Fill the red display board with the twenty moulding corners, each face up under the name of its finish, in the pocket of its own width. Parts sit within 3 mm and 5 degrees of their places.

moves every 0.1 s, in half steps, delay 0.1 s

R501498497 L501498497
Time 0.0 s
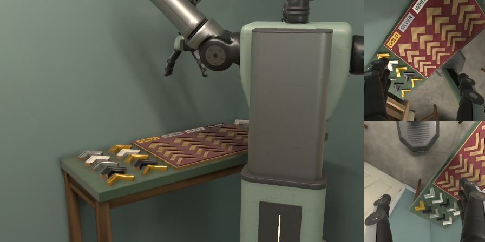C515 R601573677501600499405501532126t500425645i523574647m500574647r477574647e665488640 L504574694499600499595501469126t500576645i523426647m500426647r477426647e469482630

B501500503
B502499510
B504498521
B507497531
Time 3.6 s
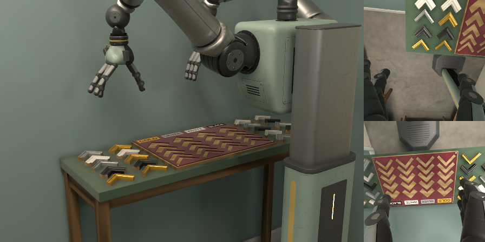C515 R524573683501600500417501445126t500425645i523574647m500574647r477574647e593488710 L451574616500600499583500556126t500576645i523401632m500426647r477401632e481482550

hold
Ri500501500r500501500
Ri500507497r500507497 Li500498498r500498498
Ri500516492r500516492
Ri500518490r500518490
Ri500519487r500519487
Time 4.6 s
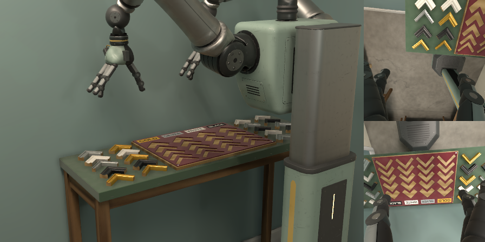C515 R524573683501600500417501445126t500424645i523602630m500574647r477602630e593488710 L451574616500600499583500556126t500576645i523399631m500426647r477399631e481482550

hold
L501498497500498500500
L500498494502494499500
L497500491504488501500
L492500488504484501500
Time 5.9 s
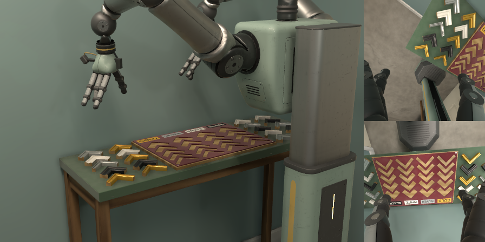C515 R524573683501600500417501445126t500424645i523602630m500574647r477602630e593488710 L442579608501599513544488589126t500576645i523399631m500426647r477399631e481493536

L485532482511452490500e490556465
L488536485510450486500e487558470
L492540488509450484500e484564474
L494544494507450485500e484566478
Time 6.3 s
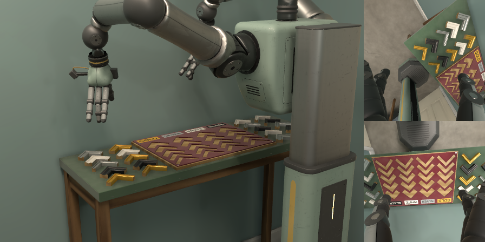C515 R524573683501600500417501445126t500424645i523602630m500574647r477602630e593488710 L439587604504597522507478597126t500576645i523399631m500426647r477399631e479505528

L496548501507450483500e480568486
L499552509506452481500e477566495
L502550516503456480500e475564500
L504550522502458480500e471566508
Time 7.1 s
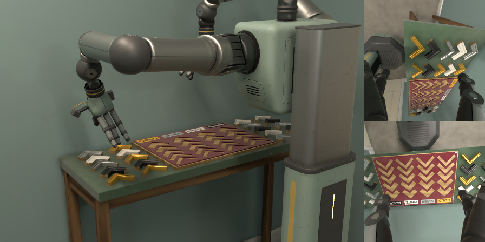C515 R524573683501600500417501445126t500424645i523602630m500574647r477602630e593488710 L438608611513594532438483577126t500576645i523399631m500426647r477399631e470533526

L506534536493468486500e468536530
L506528536492468488500e470528534
L503524533490470491500e470520536
L500520530489474493500e471514538
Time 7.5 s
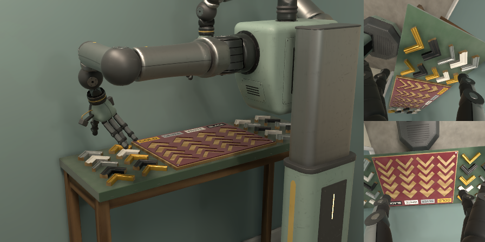C515 R524573683501600500417501445126t500424645i523602630m500574647r477602630e593488710 L439616619516594530420494560126t500576645i523399631m500426647r477399631e463541533

L499516528490474495500e473510537
L496512525489474498500e477506538
L495506521489478500500
L493504517489480500500
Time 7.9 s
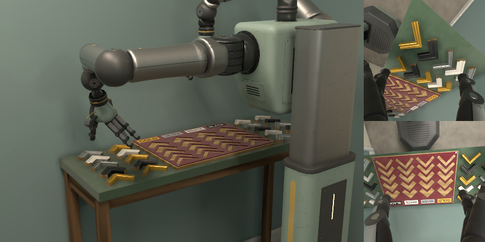C515 R524573683501600500417501445126t500424645i523602630m500574647r477602630e593488710 L438620625513596524410502543126t500576645i523399631m500426647r477399631e458543540

L492502513490480501500
L491500510491482503500
L492498507492484503500e489492523
L491496505494486502500e491492518
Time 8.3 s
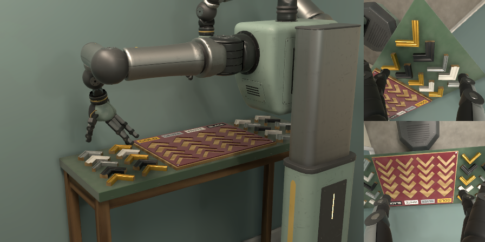C515 R524573683501600500417501445126t500424645i523602630m500574647r477602630e593488710 L435621628509598519405503530126t500576645i523399631m500426647r477399631e455542546

Re497500499 L493496505494488502500e491488518
L495498504495490504500e495492515
L494494502497492503500
L498494501
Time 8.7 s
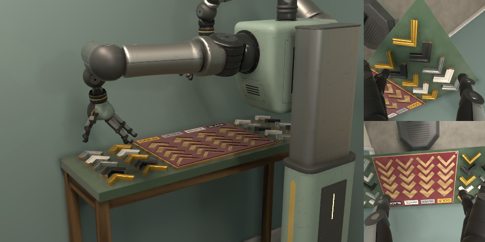C515 R524573683501600500417501445126t500424645i523602630m500574647r477602630e593488710 L433620629506599516402502521126t500576645i523399631m500426647r477399631e453541549

L502498499498498501500
hold
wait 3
L504496499
L506496498
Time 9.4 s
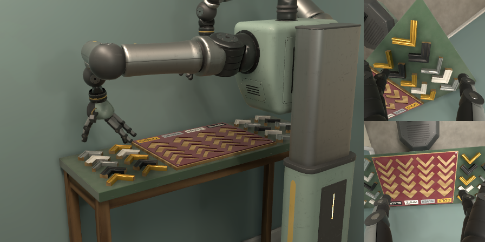C515 R524573683501600500417501445126t500424645i523602630m500574647r477602630e593487710 L433620629506599515402502520126t500576645i523399631m500426647r477399631e453540550

L506496498
hold
hold
R506500500 Li500498498r500498498
R519508506501496502500t500504500m500496500e514496504 L502500499t500496500m500504500
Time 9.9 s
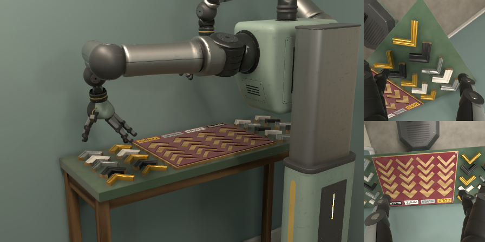C515 R524573683501600500417501445126t500424645i523602630m500574647r477602630e593487710 L433620629506599515402502520126t500576645i523399631m500426647r477399631e453540550

R535518515501490502500t500507500m500493500e531490508 L504504501t500493500m500508500
R554528527501486504500t500510500m500491500e547498524 L504508501t500490500m500510500
R570538535501486504500t500510500m500490500e558512539 L504510501t500490500m500510500
R582548541501484504500t500509500m500490500e567522546 L502512499t500491500m500510500
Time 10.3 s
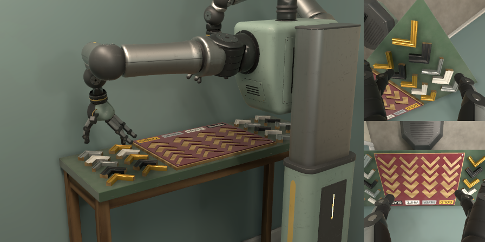C515 R533578687499600501421500439114t500433645i523602630m500565647r477602630e599486713 L433622629506599515402503520113t500567645i523400631m500436647r477400631e453540550

R590552545501484504500t500508499m500490499e574526546 L502512499t500492500m500510500
R592552544501484502500t500506499m500489499e579530542 L502514499t500494500m500511500
R592552544501484502500t500506500m500489500e579534538 L502514499t500494499m500511500
R590552545503486503500t500507500m500489500e582536533 L502514499t500493499m500511500
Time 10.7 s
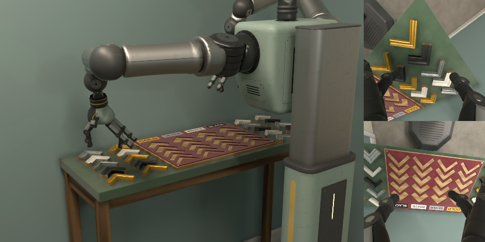C515 R551590697497600501429499429092t500442645i523602630m500551646r477602630e617492723 L433625629506599515402503520092t500558646i523400631m500449647r477400631e453541550

R591552546503486503500t500508500m500489500e586548533 L502514499t500493499m500511500
R591552546503484501500t500509500m500489500e594556531 L502514499t500492500m500511500
R591552546503484501500t500509499m500489500e596556519 L502514499t500491500m500512500
R590552545503484503500t500509499m500488500e601556509 L501514497t500491500m500512500
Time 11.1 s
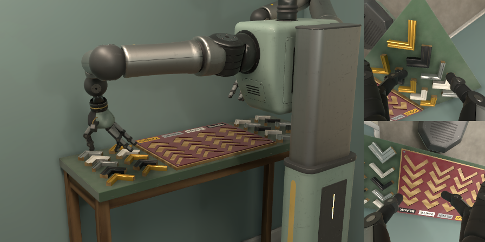C515 R570601707494600502438498421071t500450645i523602630m500538646r477602630e637502730 L433629629506599515402503520071t500550645i523400631m500462647r477400631e452541551

R593552546503484503500t500509500m500494500e606558499 L501514497t500491500m500505500
R593554546503486501500t500509500m500495500e609562491 L502514499t500491500m500505500
R593554546503486501500t500510500m500496500e607568479 L502514499t500491500m500504500
R591552546503484501500t500511500e608570468 L502514499t500490500
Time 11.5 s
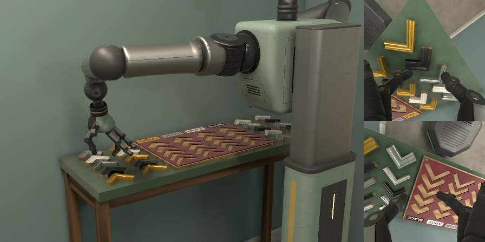C515 R590613717492600502448497415052t500460645i523602630m500530647r477602630e661515730 L433632629506599515402503520052t500540645i523400631m500470647r477400631e452542551

R593554548503484501500t500501500m500497500e605576456 L502514499t500496500
R593554546503484503500t500508499i500499501m500486497r500499501e599584444 L502514499t500494499i500499499m500510498r500499499
R592552544503484503500t500502500i500501499m500500501r500501499e590582436 L500514500t500498500i500498498m500500499r500498498e498496507
R592552544503484501500t500505500m500503501e577568435 L500514500t500496500m500498500
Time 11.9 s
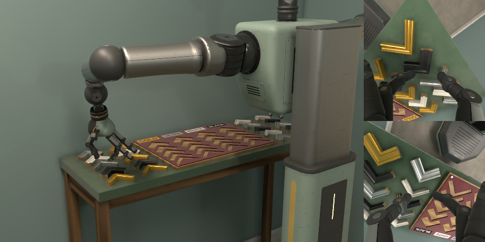C515 R609625727488599502458497409036t500468645i523601631m500521645r477601631e684533720 L433636629506599515402503520038t500533645i523400632m500477646r477400632e452542552

R594554545503484501500e562552436 L500514500t500496500i500496496r500496496
R590554545503484501500i500502498m500503500r500502498e550540442 L501516497
R590550545503484501500e540526450 L499514498
R582532541503484501500e530516458 L501512497i500497498r500497498
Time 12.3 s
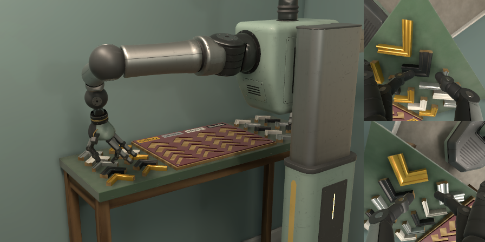C515 R628637737486599501469497405038t500471645i523601631m500526647r477601631e699545705 L433639629506599515402503520038t500530645i523400632m500474646r477400632e451542553

R571514532503486501500e523510464 L501508497
R551510524503490501500 L502510499
R528512513501494502500 L500512500
R513508506 L499508498
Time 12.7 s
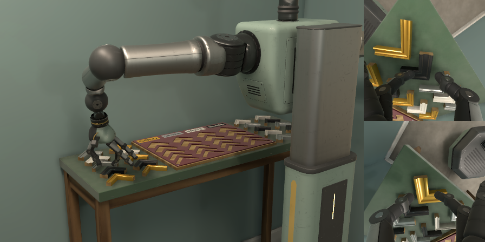C515 R641641744484599501478498402038t500471645i523601631m500527647r477601631e704548697 L433642629506599515402503520038t500529645i523398630m500473647r477398630e451542554

R504502501
hold
hold
hold
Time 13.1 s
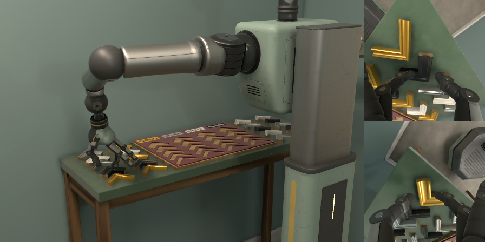C515 R642642745484599501479498402038t500471645i523601631m500527647r477601631e705548696 L433643629506599515402503520038t500529645i523398629m500473647r477398629e451543554

hold
R499498498 L500500500
hold
L499500498
hold
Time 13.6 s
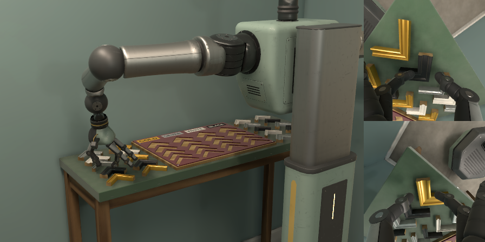C515 R642642745484599501479498402038t500471645i523601631m500527647r477601631e705548696 L432643629506599515402503520038t500529645i523398629m500473647r477398629e451543554

R501498497
L502500499
L503510501
L503520503500502500500
L503522501
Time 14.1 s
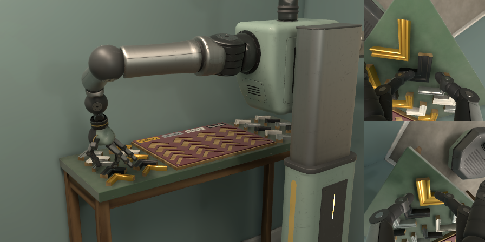C515 R642642745484599501479498402038t500471645i523601631m500527647r477601631e705548696 L433644629506599515402503520038t500529645i523398629m500473647r477398629e451543555

L502520499
L501516497
L501510497
L502504499
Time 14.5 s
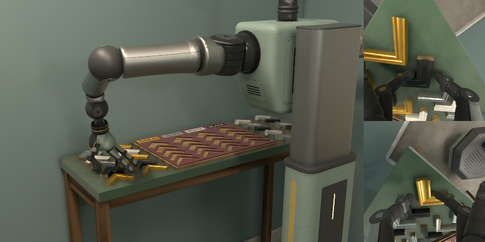C515 R642642745484599501479498402038t500471645i523601631m500527647r477601631e705548696 L433648630506599515402503521038t500529645i523398629m500473647r477398629e450543557

hold
hold
L501498497
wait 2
L501498497502500499500t500497500m500503500
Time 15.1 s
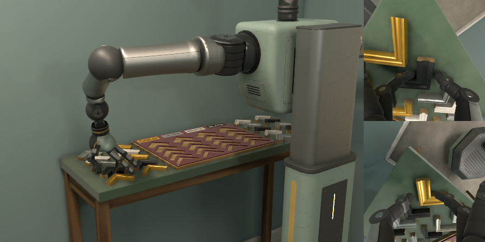C515 R642642745484599501479498402038t500471645i523601631m500527647r477601631e705548696 L433649630506599515402503521038t500529645i523398629m500473647r477398629e450543557

Lt500495500m500505500
L501498497502500499500t500495500
Lt500495500m500505500
Lt500495500m500505500
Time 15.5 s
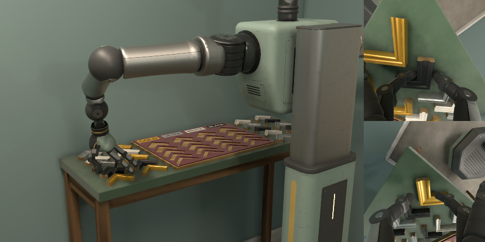C515 R642642745484599501479498402038t500471645i523601631m500527647r477601631e705548696 L433649629506598516402503521029t500525645i523398629m500478647r477398629e450543556

Lt500499500m500502500
Lt500493498i500502502m500511496r500502502
Lt500485494i500506505m500523490r500506505
Lt500479491m500531485
L500496500i500506505m500529486r500506505
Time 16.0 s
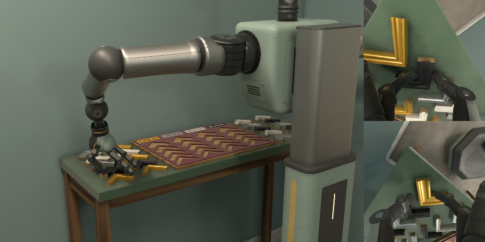C515 R642642745484599501479498402038t500471645i523601631m500527647r477601631e705548696 L433649629506598516402503521024t500522644i523401632m500480646r477401632e450543556

L502480499t500480492i500506505m500530486r500506505
L503464501i500507505r500507505
L512458511i500507505r500507505
L526460525
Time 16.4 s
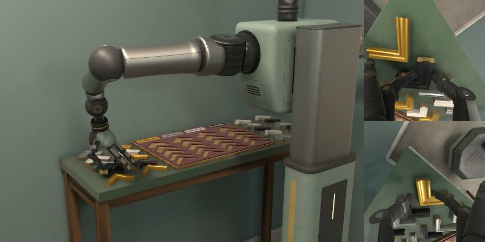C515 R642642745484599501479498402038t500471645i523601631m500527647r477601631e705548696 L433644630506598516402503521024t500522644i523409638m500480646r477409638e451543555

L546474545i500504503r500504503
L561490563
L572500572i500501500r500501500
L579500578499500498500
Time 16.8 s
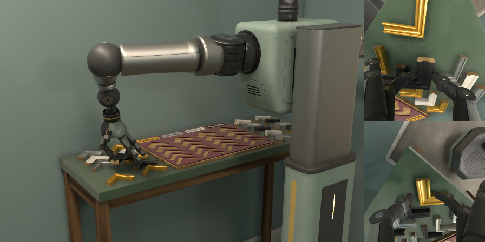C515 R642642745484599501479498402038t500471645i523601631m500527647r477601631e705548696 L444640641506599516402503521024t500522644i523413641m500480646r477413641e449542560

L579498580e483488589
L580498582e486488598
L579498580500500500500e491492601
L580498578e498498603
